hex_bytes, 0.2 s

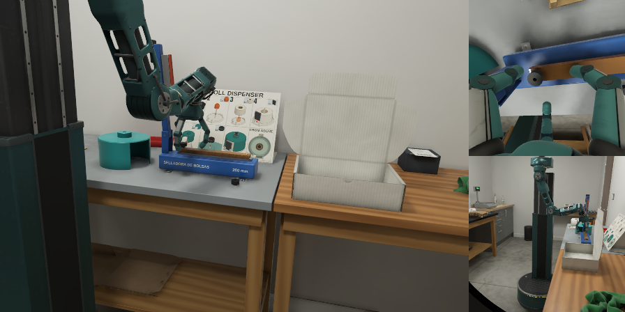R -153 274 1167, -7 99 10, 61 12 -79, 87, tips 0 -52 153, 45 26 152, -45 26 152. Base. Camera 373, 1 26 97, 100 -4 0

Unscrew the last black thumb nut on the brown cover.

8027FD802800800800676800800800800800800800800800800800800
